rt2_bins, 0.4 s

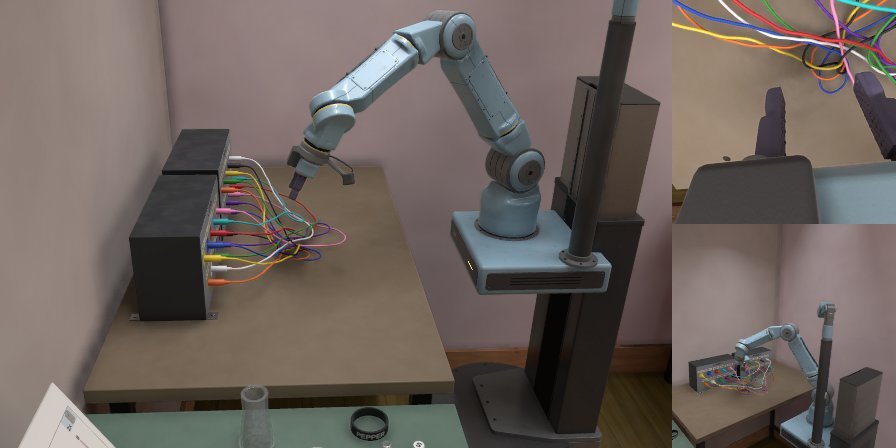R 617 232 189, 42 -1 -91, -1 -100 0, 50. Base. Camera 613 1572 748, -6 -90 -43, -100 6 1

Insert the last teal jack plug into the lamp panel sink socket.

0 112 128 130 128 128 128 76 128 128 128
